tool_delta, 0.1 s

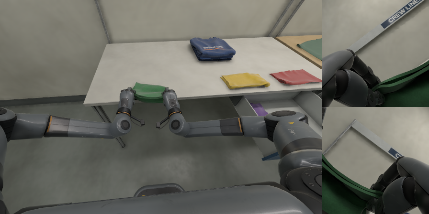R 21 496 470, -17 56 81, -11 -83 55, 3, tips 17 36 123, 24 54 126, 6 58 126, -13 47 121. L -153 486 469, 1 56 83, -1 83 -56, 1, tips 16 -35 124, 24 -53 125, 6 -53 126, -13 -48 121. Base. Head -5 52. Camera 1364, 0 79 61, 100 0 0

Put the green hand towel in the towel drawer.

R500513497507500500497t507541477i498472486m500483491r500500500 L500489497493500500499t507456476i498527486m500517491r500500500 B500500500
